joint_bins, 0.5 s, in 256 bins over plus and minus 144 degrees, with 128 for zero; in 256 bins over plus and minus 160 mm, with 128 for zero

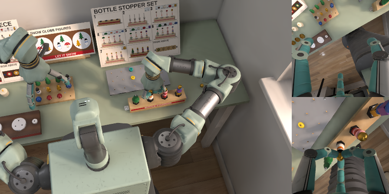R joints 81 57 -84 127 -131 111 22, 390 -257 111, 0 1 -100, -98 -20 0, 11, tips 0 -13 131, 12 5 130, -11 8 131. L joints 119 38 -78 117 -103 131 -51, 351 153 375, 0 0 -100, 0 -100 0, 142, tips 0 82 147, 71 -41 147, -71 -41 147. Torso joints 352. Base. Camera -248 -54 1315, 45 -13 -88, -22 -98 3

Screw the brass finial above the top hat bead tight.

128 128 128 128 128 128 128 34 128 115 134 144 134 137 114 139 137 128 128 128 128 128 128 128 255 128 128 128 128 128 128 128 128 128 128 128 128 128
